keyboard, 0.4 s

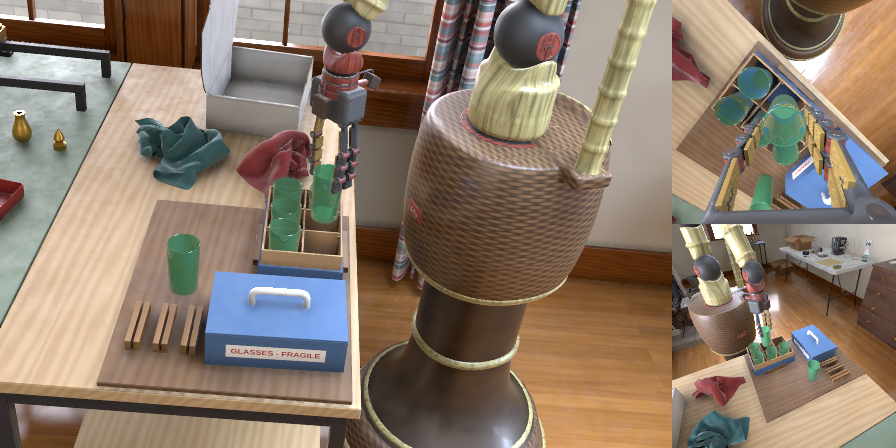R 69 776 1284, 0 100 0, 70 0 -71, 56. Camera 1729, 6 57 82, 99 -11 0

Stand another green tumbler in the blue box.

> a1 f37 w1 x3
